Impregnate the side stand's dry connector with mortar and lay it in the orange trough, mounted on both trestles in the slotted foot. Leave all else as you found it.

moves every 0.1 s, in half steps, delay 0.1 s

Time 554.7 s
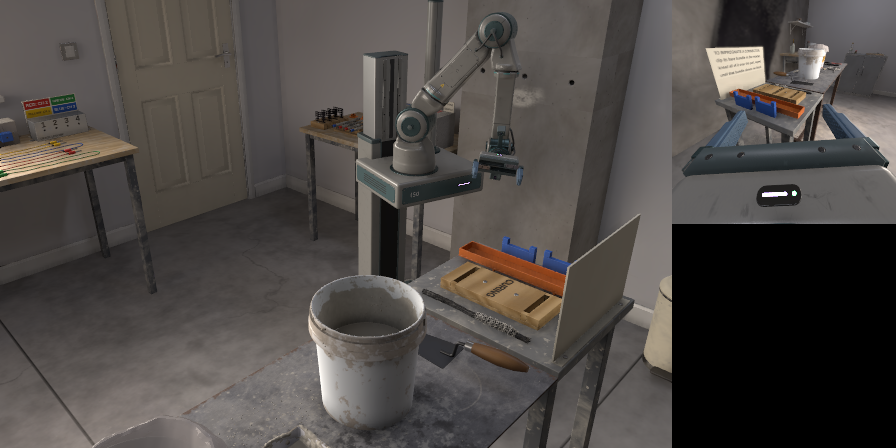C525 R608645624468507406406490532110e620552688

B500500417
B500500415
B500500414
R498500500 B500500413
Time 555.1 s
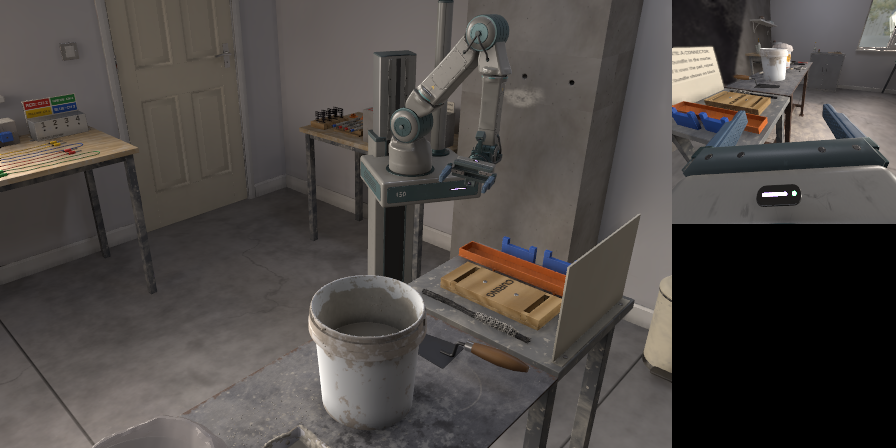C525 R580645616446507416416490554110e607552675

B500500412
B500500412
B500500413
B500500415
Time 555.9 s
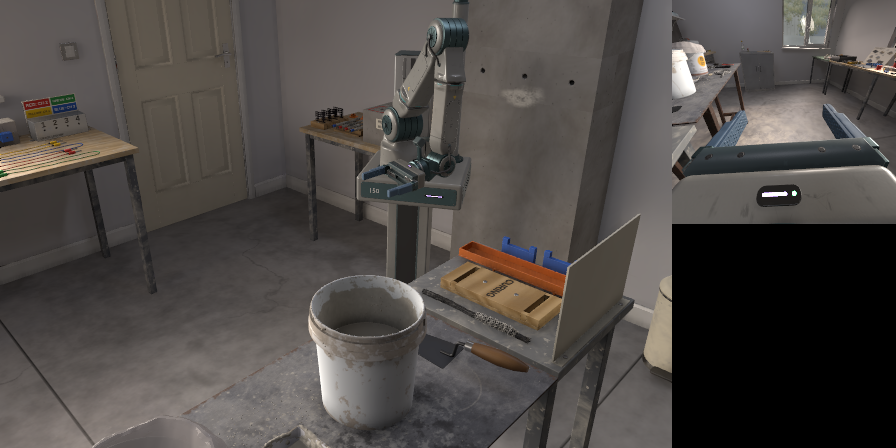C525 R522645622412507453453490588110e574552660

B500500427
B500500432
B500500436
R502500500 B500500441
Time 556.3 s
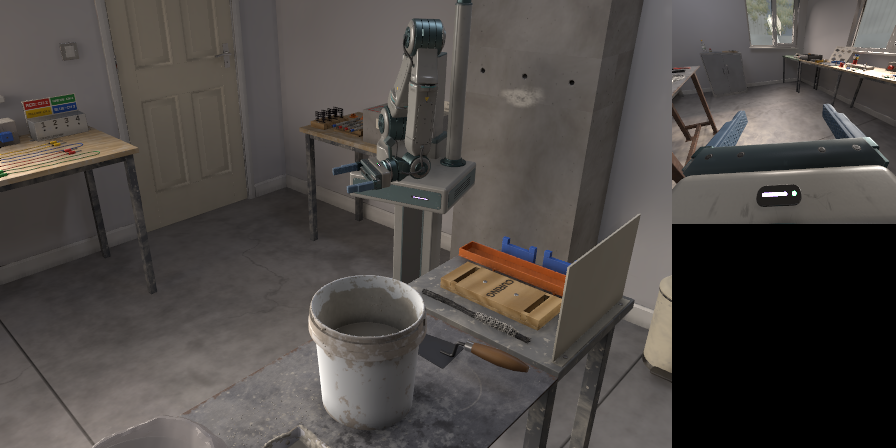C525 R500645633404507473472490596110e560552659

B500500446
B500500451
B500500456
B500500462
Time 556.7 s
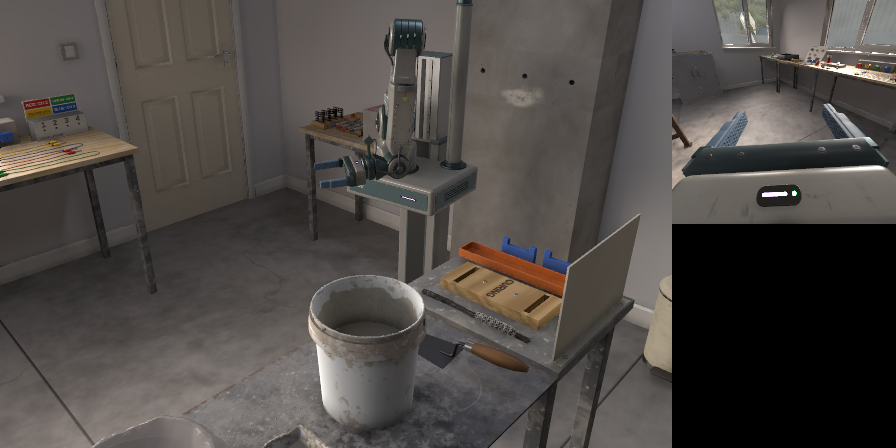C525 R485645644401507489488490599110e549552660

B500500468
B500500474
B500500480
R502498500 B500500487
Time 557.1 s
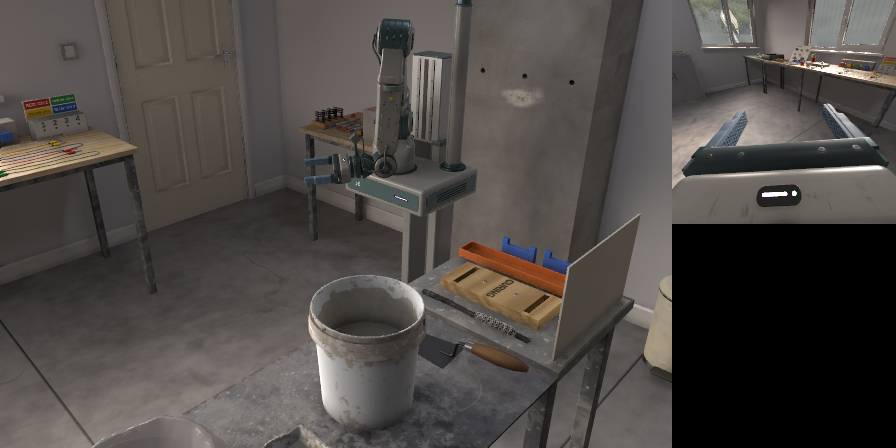C525 R477645651400507498497490599110e543552662

R502498498 B500500494
hold
hold
hold
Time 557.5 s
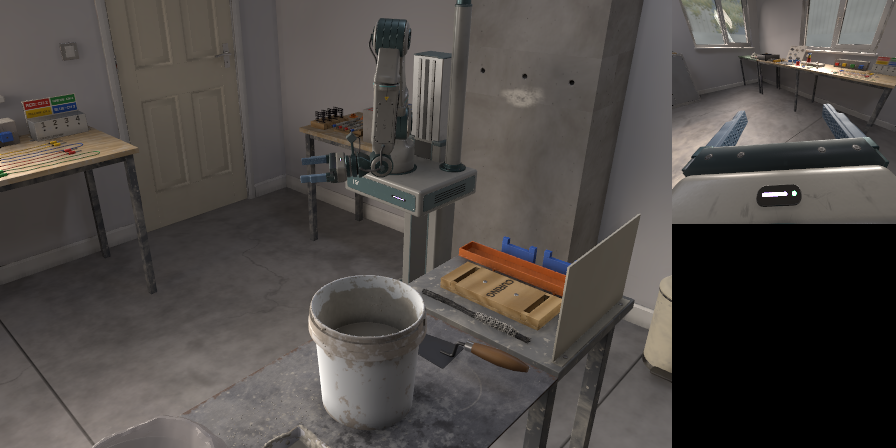C525 R476644652400507500499490600110e542552662

B502500500
B507500500
B514500500
B522500500
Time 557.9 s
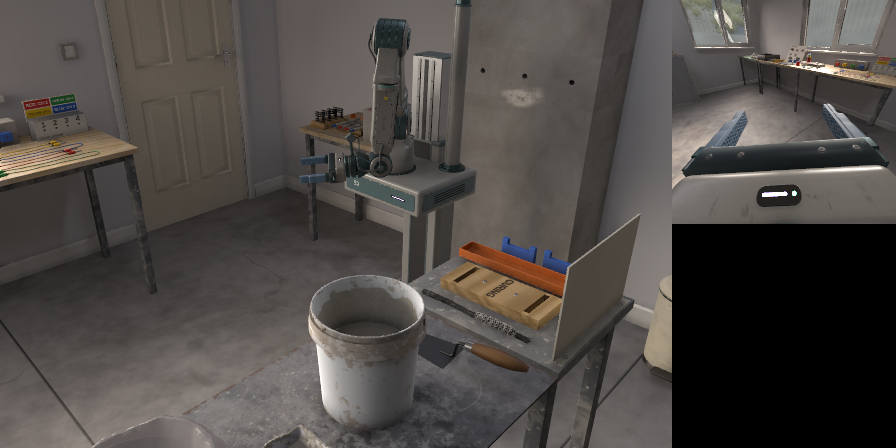C525 R474644651400507499499490600110e540552660

B530500500
B537500500
B543500500
B548500500
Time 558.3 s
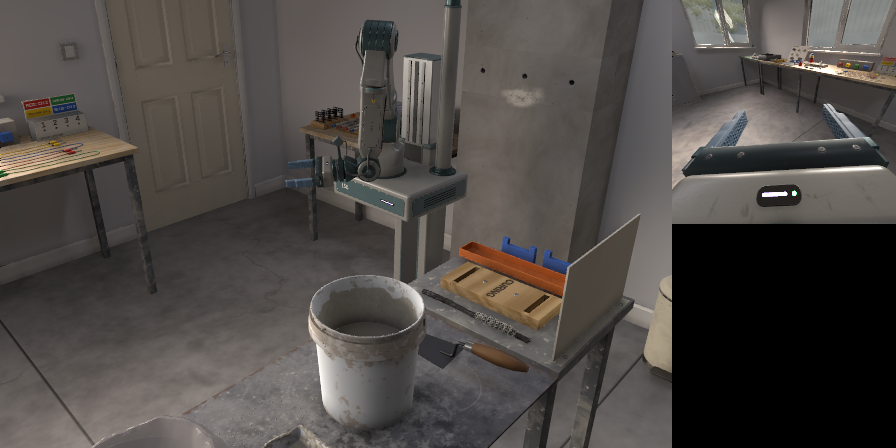C525 R463644640400507499499490600110e529552650

B554500500
B559500500
B563500500
B567500499
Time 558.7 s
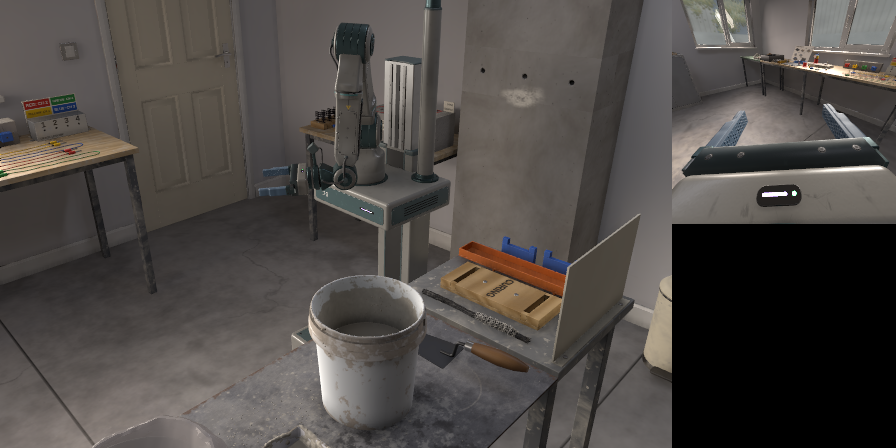C525 R444644624400507500499490600110e510552634

B570500500
B571500500
B572500500
B572500500
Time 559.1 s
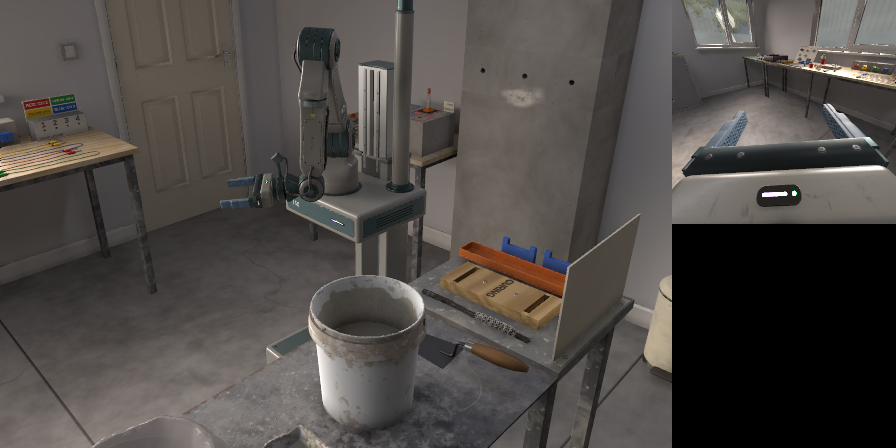C525 R421644604400507500499490600110e487552614

B572500500
B571500500
B568500500
B565500500
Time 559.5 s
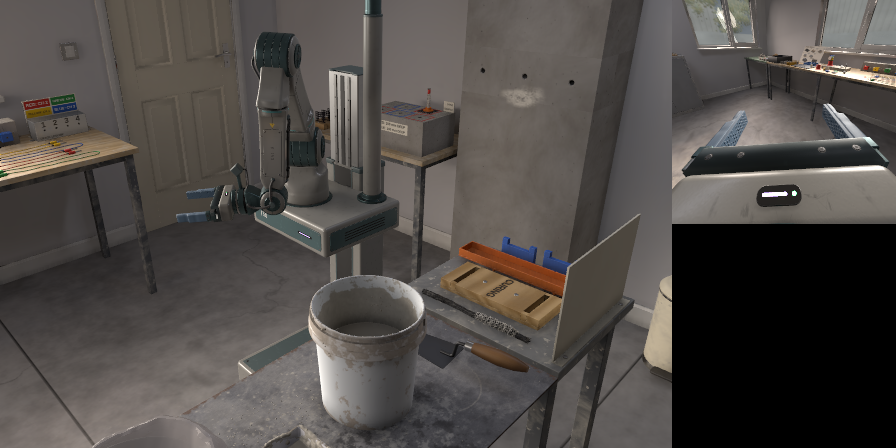C525 R398645583400507500499490600110e464552593

B562500500
B557500500
B552500500
B546500500
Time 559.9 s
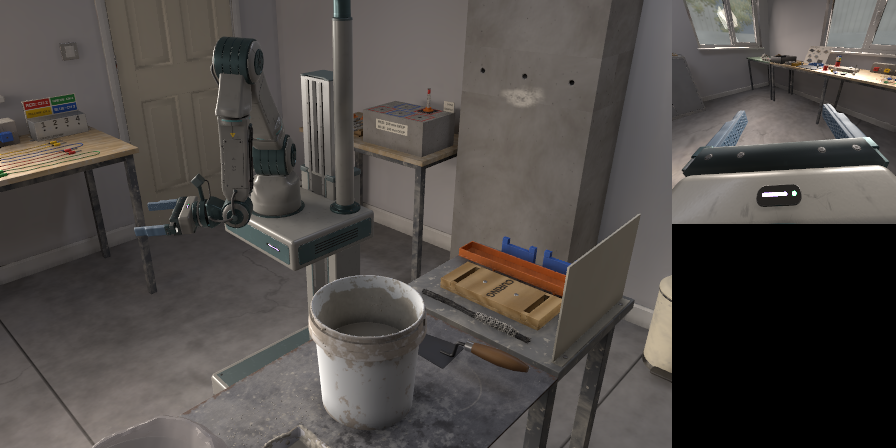C525 R379644567400507500499490600110e446552577

B540500500
B534500500
B527500500
B519500500
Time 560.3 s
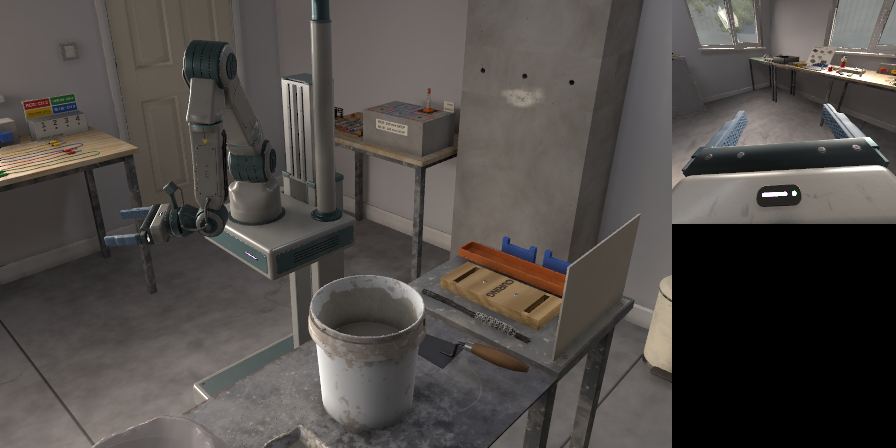C525 R368645557400507500499490600110e434552567

B511500500
hold
B501500503
B501500510
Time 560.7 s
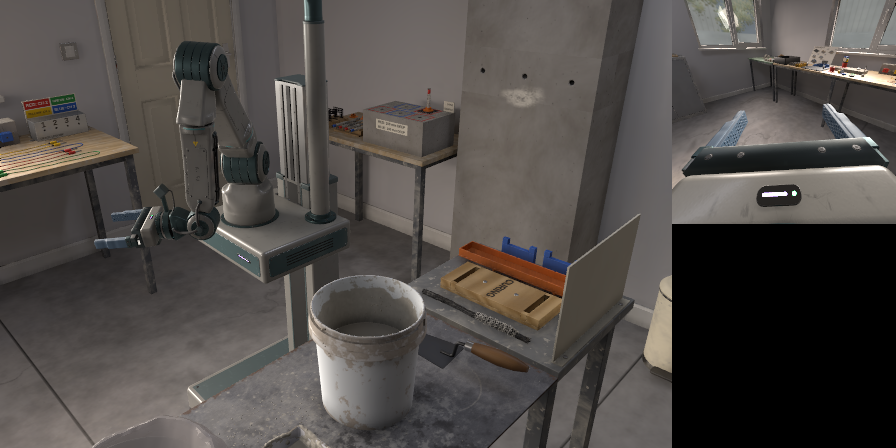C525 R366644555400507500499490600110e432552565

B503500518
B505500525
B506500531
R500500498 B506500537
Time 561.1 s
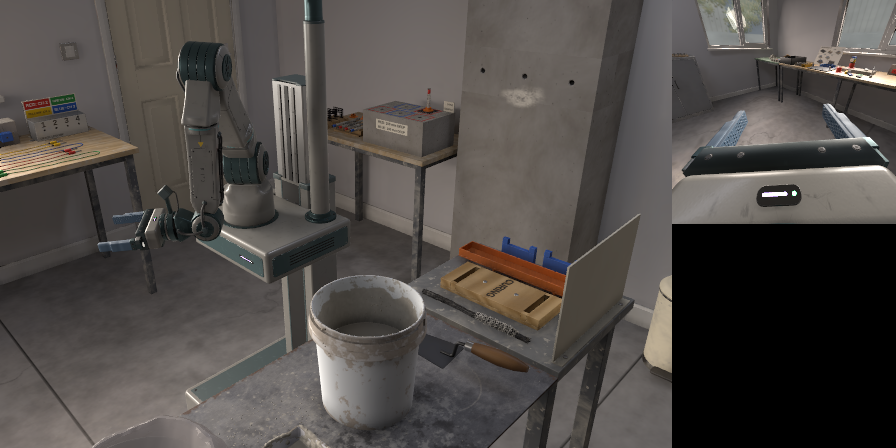C525 R370644548401507493492490599110e436552563

B507500544
R502500500 B508500549
B509500554
B510500559
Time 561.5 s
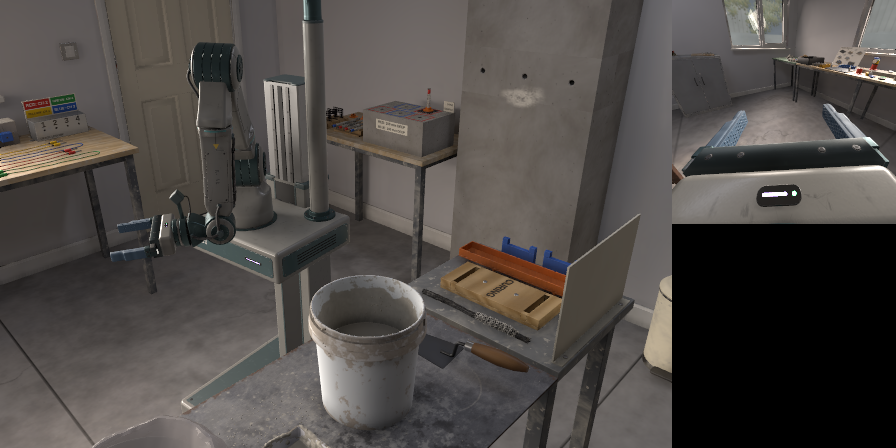C525 R381644535403507479478490597110e444552559

B511500565
B512500570
B513501573
R502500500 B513501577
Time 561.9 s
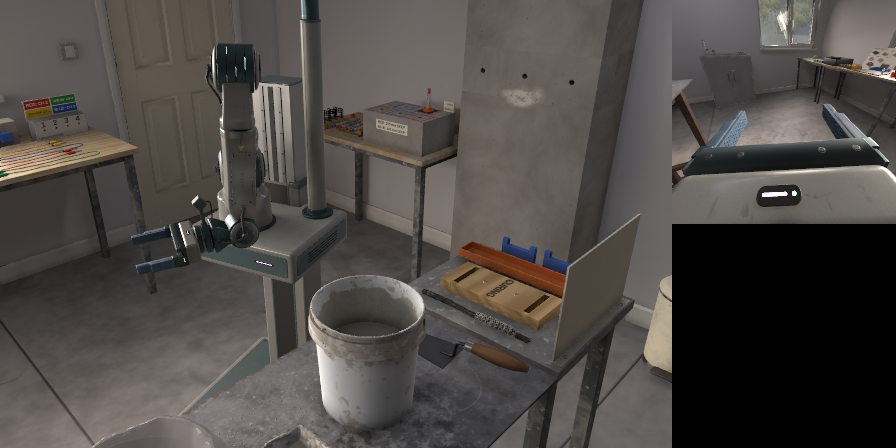C525 R399644519409507460459490591110e455552555

B513501580
B514501583
B515501585
B515501587
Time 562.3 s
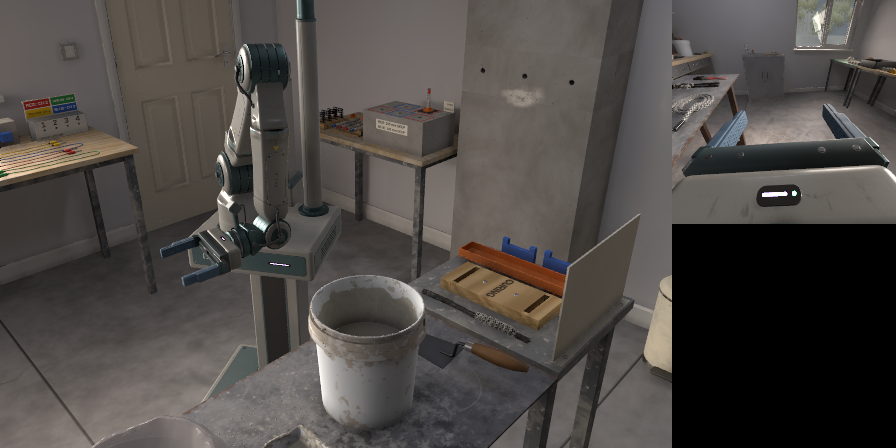C525 R424644505421507439439490578110e470552553

B514501587
B514501588
B515501588
B515501587
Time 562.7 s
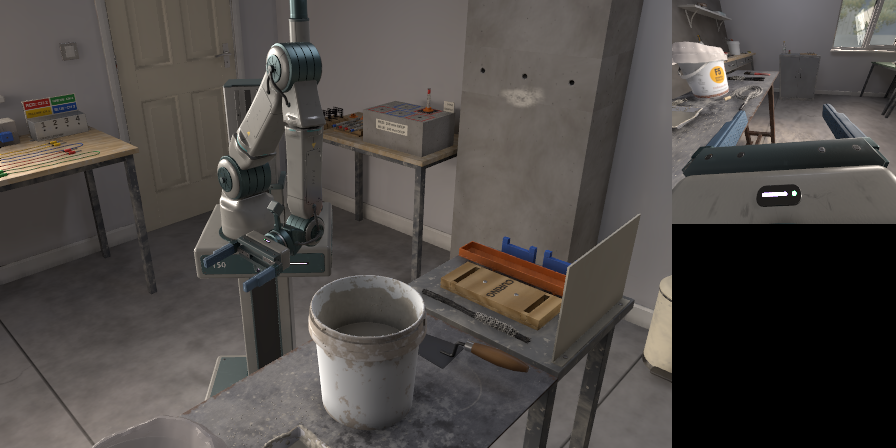C525 R453644498439507421421490560110e486552556

B515501586
B514501584
B514501582
B513501578
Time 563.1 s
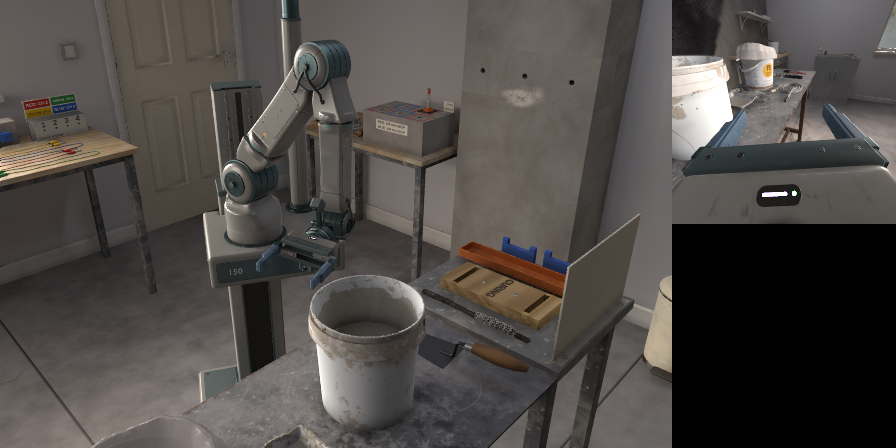C525 R483644498460507408408490539110e500552562

B513501575
B512501571
B511501567
B510501562
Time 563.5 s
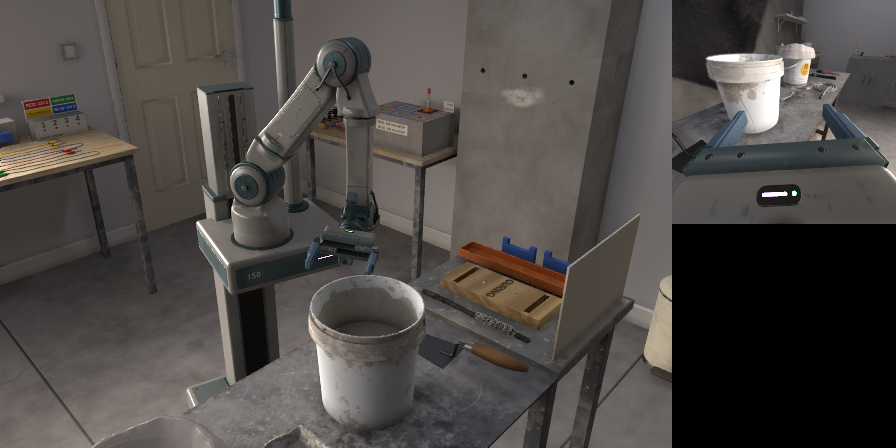C525 R508645503481507402402490518110e511552570

B510501556
R498500498 B509501550
B508501544
B507501539
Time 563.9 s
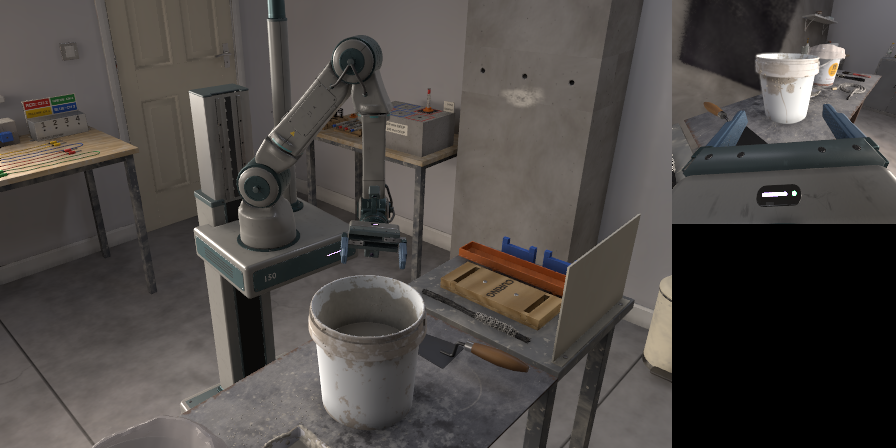C525 R524645511496507400401490503110e517552577

B506501532
B504501526
B503501519
B502500513
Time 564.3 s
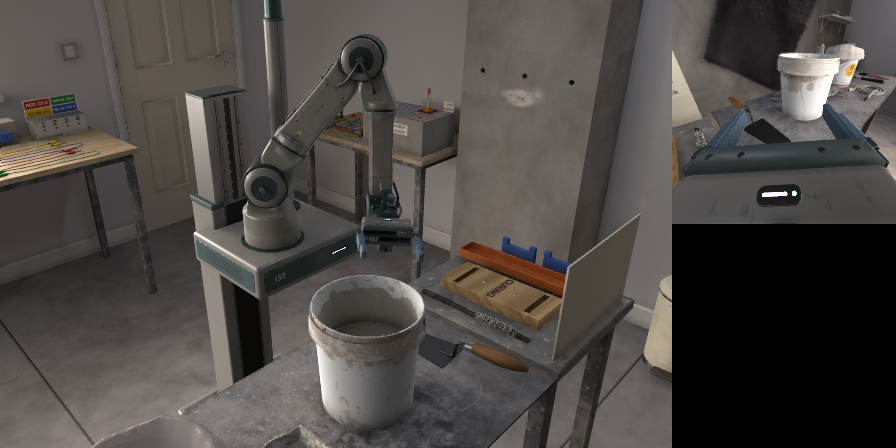C525 R533644516505507400401490495110e520552582

R500500498 B501500506
hold
hold
hold
hold
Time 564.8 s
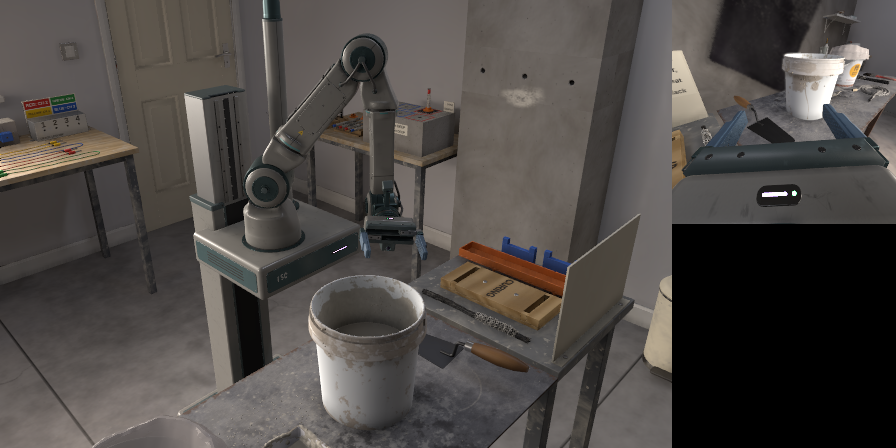C525 R534644516506507400401490494110e520552582

R502502498502500500500
R505508493504500497500e502502502
R510516487507502495500e507506507
R515524480511502492500e509508509
R521528473515502490500e509508509
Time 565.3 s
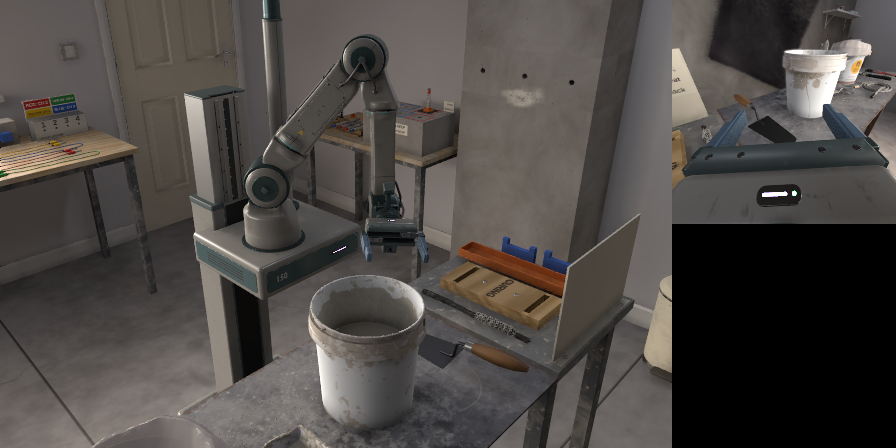C525 R535647514505511401400493494110e522553583

R526532468517502488500e512508513
R531532463518502485500e512510517
R537532459522502485500e513512518
R543528456524500483500e513512522
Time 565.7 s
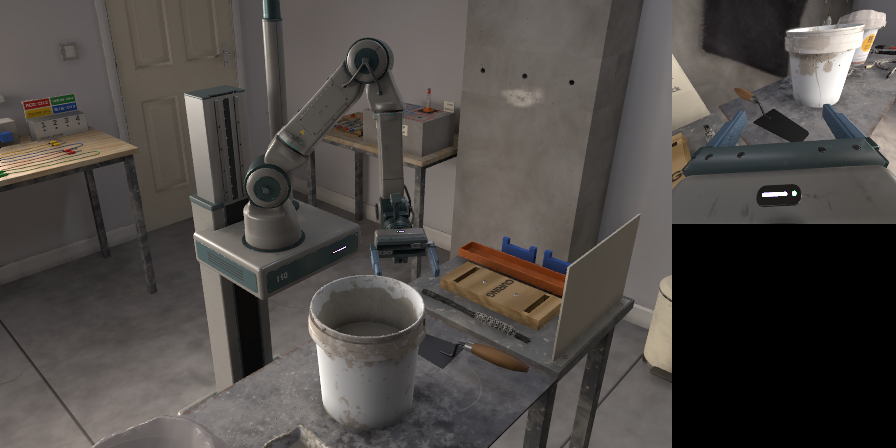C525 R541654507505523403400504496110e525556586

R548522455524500481500e516514526
R555516458524498483500e516516530
R569512471524492487500e518520542
R584512497526486495500e520528560
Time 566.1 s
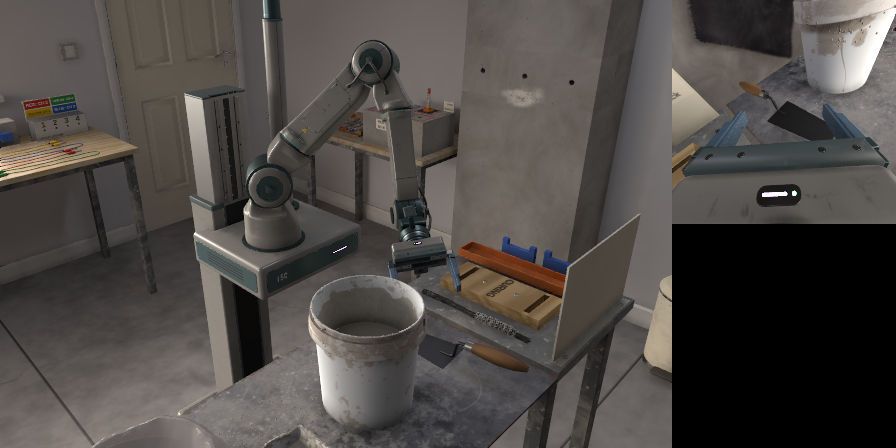C525 R552658497510538408402517497110e528560593

R599514531525478503500e521536580
R609512562521470507500e517542595
R612506584519468510500e508544602
R608498599518468512500e498546603
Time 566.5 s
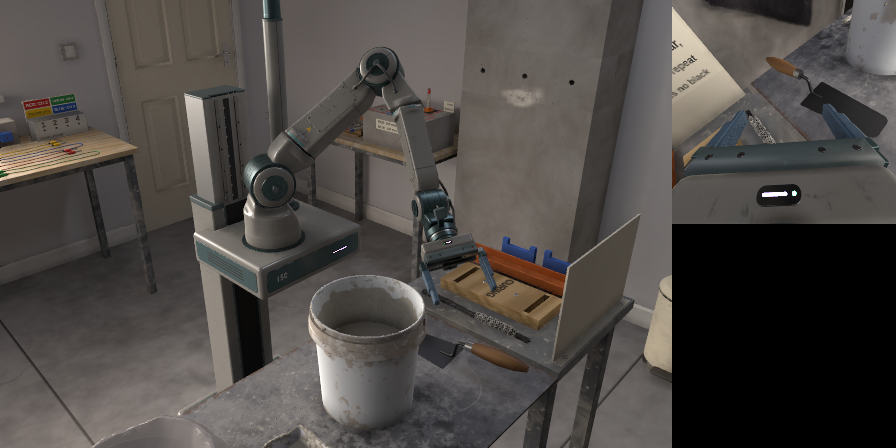C525 R574660505524553419403517482110e532569612

R601490609516466512500e488544603
R593484619514466512500e479542598
R582476626510468515500e472540591
R568472628508470515500e465536585
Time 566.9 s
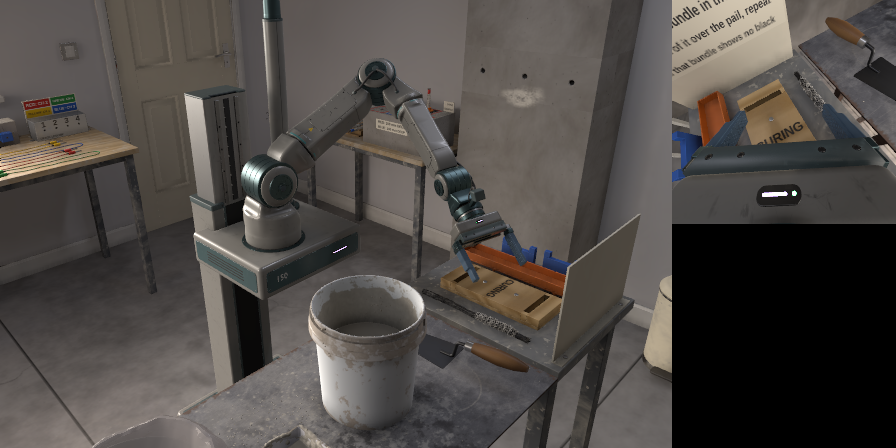C525 R596657529537564433409511460110e529579634

R553470628506470513500e462536578
R541472624506472511500e461532570
R531472613504476512500e464530559
R521474600501480510500e466526547
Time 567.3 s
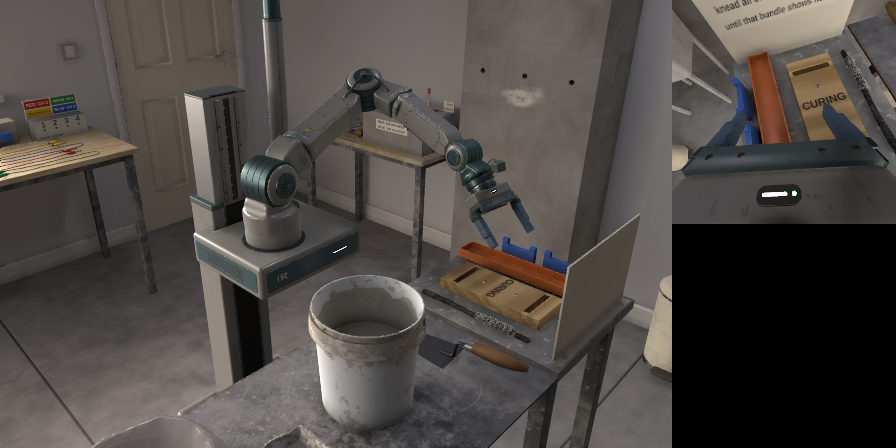C525 R607651556543571444418505442110e521586650

R513480583501484508500e469520538
R507484566501488506500e477516527
R504488544501492506500e484510518
R503494522e493506509
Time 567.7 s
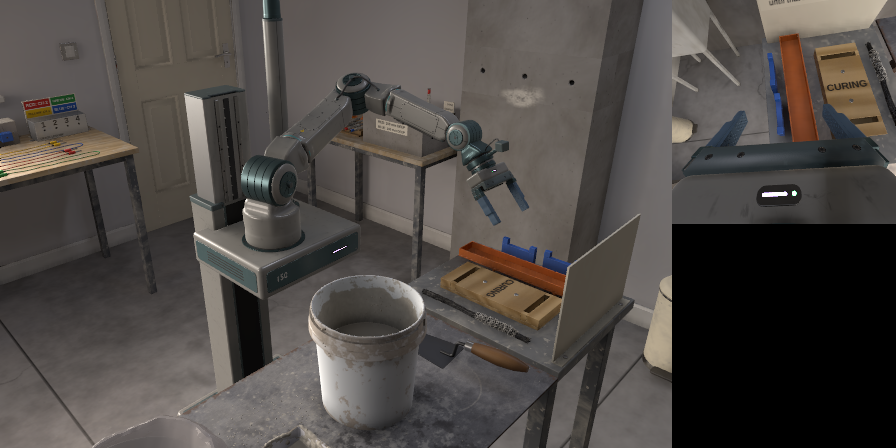C525 R610646573545574450425500434110e515590657

R501498506e498500502
Re498498500
hold
hold
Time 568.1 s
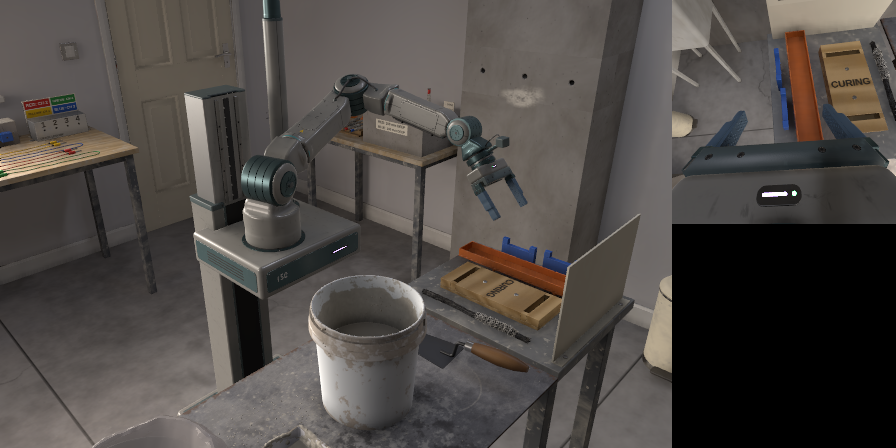C525 R610646575545574450426500433110e515590657

R503510496500500500460
R507522493500500500460
R514540486500498500460
R520554481500498500460
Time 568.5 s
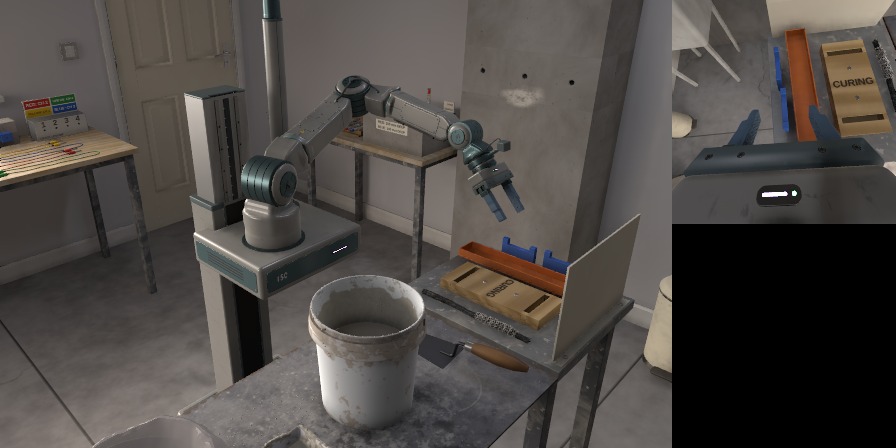C525 R612651573545574450426500433053e517591656

R521560479502500500469
R522562481
R516554484500500498500
R513546488
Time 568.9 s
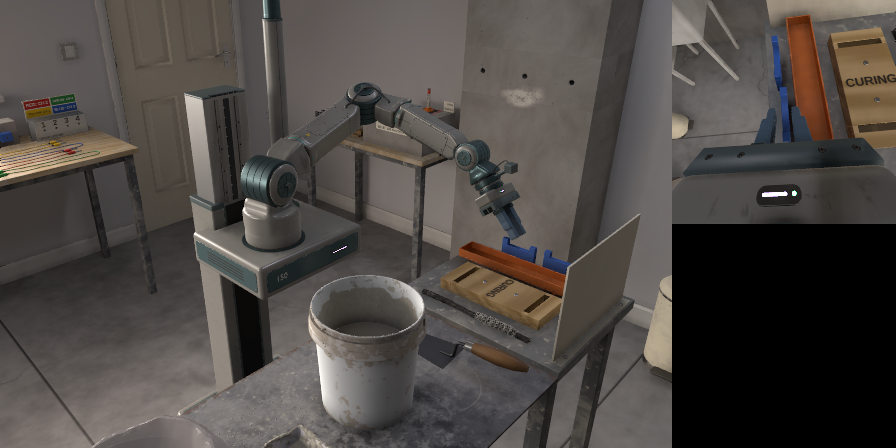C525 R616664569545574451426500433022e524596652

R509536493
R507530493
R503522496
R502514498
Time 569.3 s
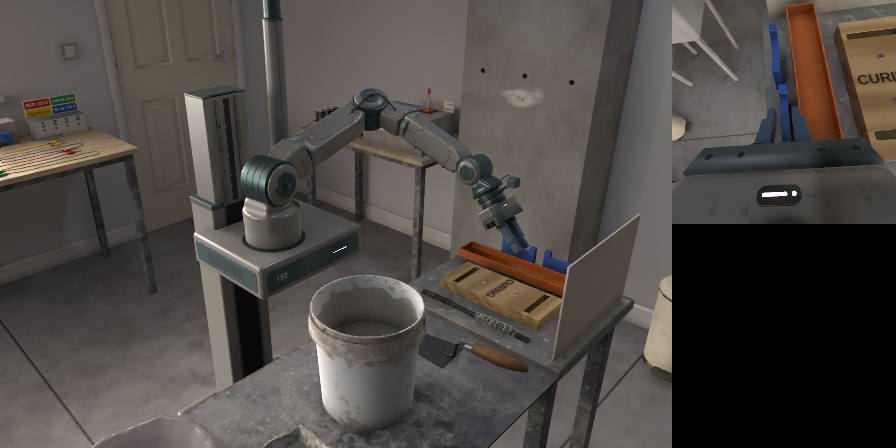C525 R618671568545574451426500433022e527599650

hold
R500500498
hold
hold
R500500500500500500478
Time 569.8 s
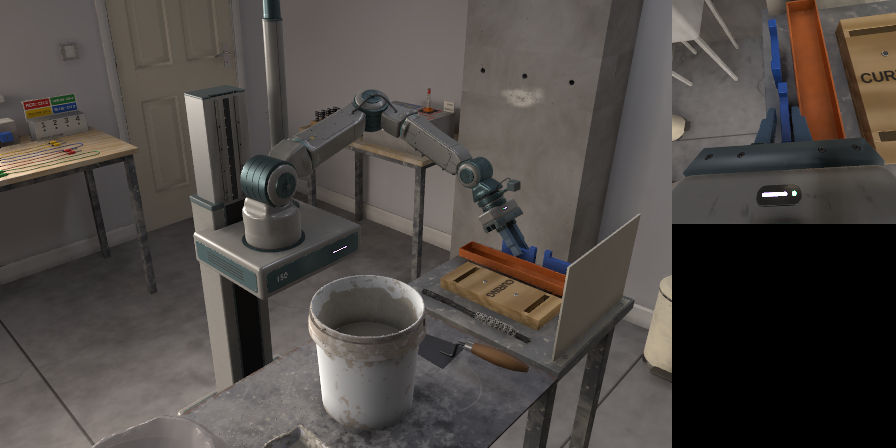C525 R618671568545574451426500433022e527600650

hold
hold
hold
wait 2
R500490500
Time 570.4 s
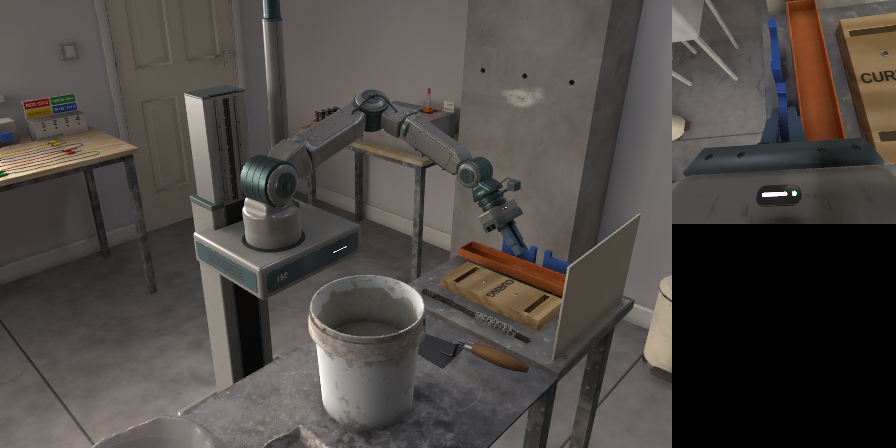C525 R618671568545574451426500433011e527600650

R500476498
R498458498500498500500
R496448499500494500500
R489446493500486500500e484444486
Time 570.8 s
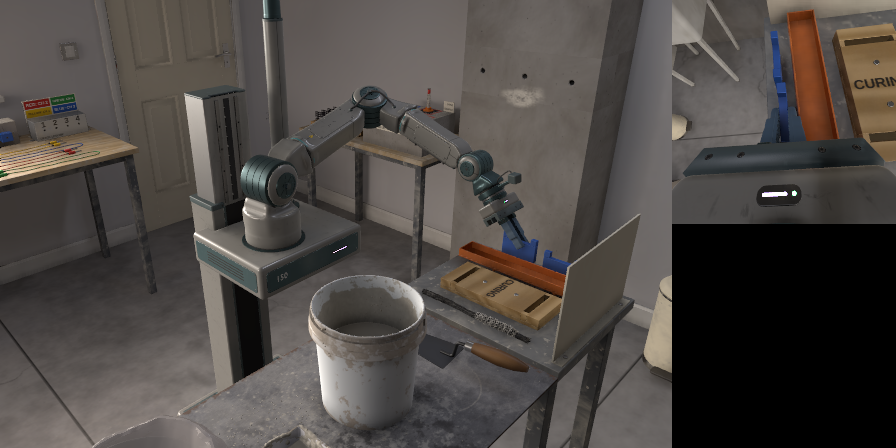C525 R618663567546574452427500431011e526595650

R484452488500478500500
R480470485500470500500
R476486483500466500500
R472494484500464500500e485398415
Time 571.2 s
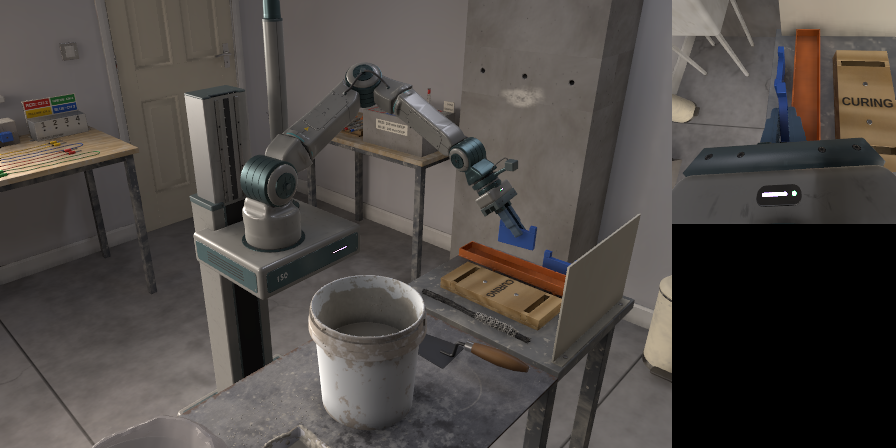C525 R614657565555574462443501418011e522574639

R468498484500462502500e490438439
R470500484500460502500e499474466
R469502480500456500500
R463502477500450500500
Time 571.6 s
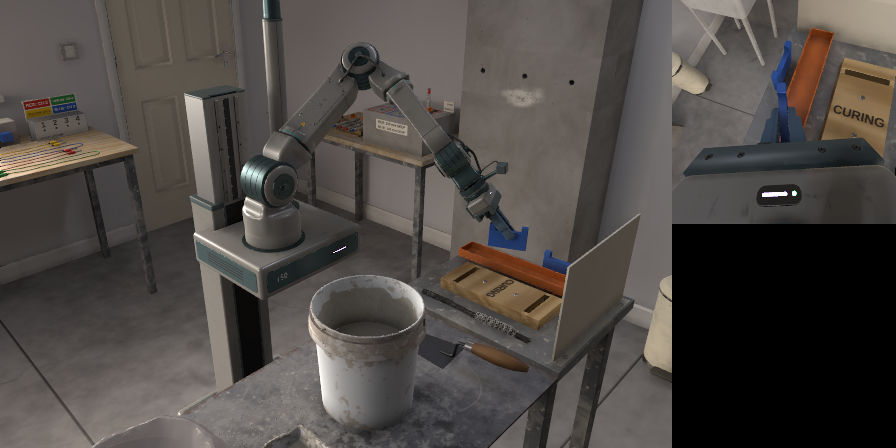C525 R607657561564575480469501405011e521565629

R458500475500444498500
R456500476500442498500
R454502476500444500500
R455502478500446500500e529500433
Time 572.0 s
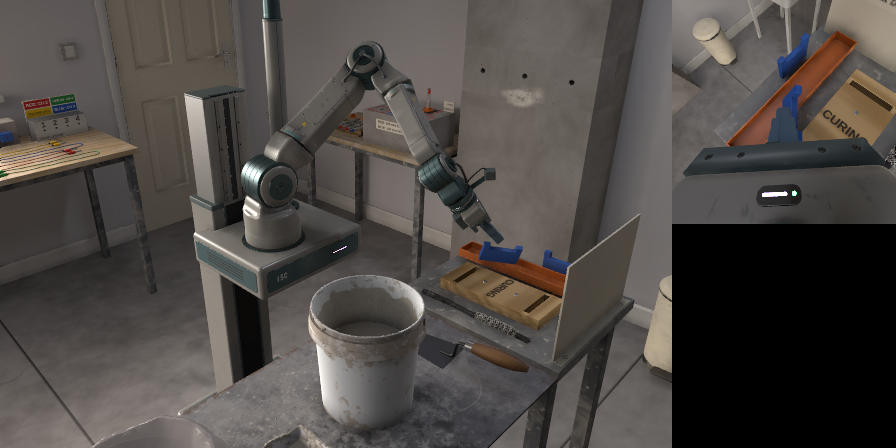C525 R598657556567574507510500400000e526563617

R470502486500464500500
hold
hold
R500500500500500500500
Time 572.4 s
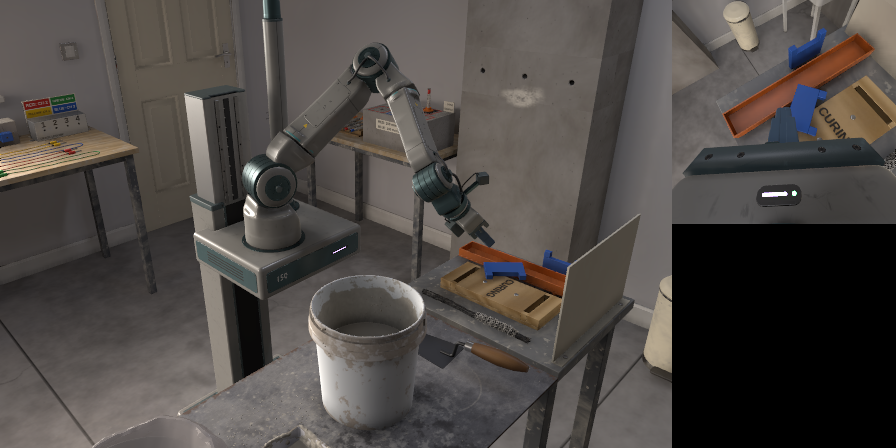C525 R594657554565574517525500403000e528564611

R500500498500500500540
R500498498503506504540
R501496496507512507540
R503496494510518513540
